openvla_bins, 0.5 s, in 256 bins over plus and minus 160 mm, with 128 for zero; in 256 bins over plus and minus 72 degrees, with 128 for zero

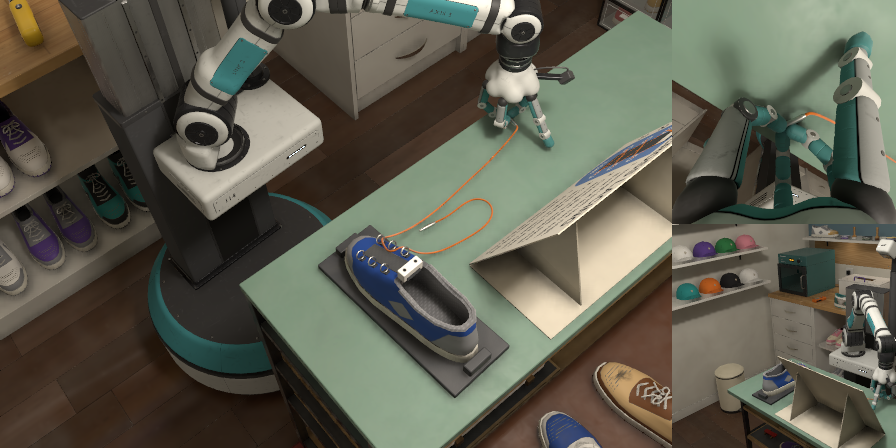R 345 -213 1462, 10 58 81, -89 41 -19, 2, tips 0 -9 133, 97 -32 142, 7 7 133, -6 6 132, -97 -31 142. Base. Camera 1114, -8 -58 -81

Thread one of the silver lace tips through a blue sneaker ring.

129 135 138 128 127 129 0 128 127 129 128 128 128 128 128 128 128 128 128 128 128 128 128 128 128
